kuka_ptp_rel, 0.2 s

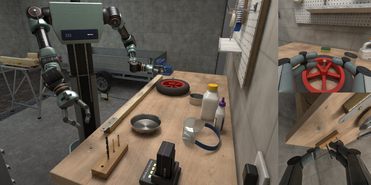R joints 32 -8 66 16 -57 -97, 726 -88 994, 63 36 -69, -20 93 30, 21, tips 0 -20 145, 12 19 146, -12 18 147. L joints -44 34 119 -65 -75 -161, 306 548 1036, 50 86 -9, 86 -50 1, 32, tips 0 25 129, 12 -24 130, -12 -24 131. Torso joints 850. Camera 1409 -112 1390, -86 35 -38, 38 93 0

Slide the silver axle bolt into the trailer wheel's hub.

END
